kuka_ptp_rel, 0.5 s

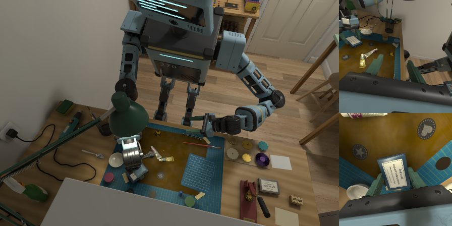R joints 103 -7 -93 22 -94 78 -116, 652 -56 789, -1 -1 -100, 55 84 -1, 65. L joints 47 59 -31 123 -67 56 -58, 389 147 927, 0 -91 -42, -100 0 0, 66. Torso joints 409. Base. Camera 901 153 1760, -55 -13 -83, -27 96 3

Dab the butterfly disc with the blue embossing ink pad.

R: PTP_REL {A1 -0.34, A2 -0.97, A3 0.03, A4 -2.13, A5 0.07, A6 -0.32, A7 -1.15}
R: GRIP(55.0)
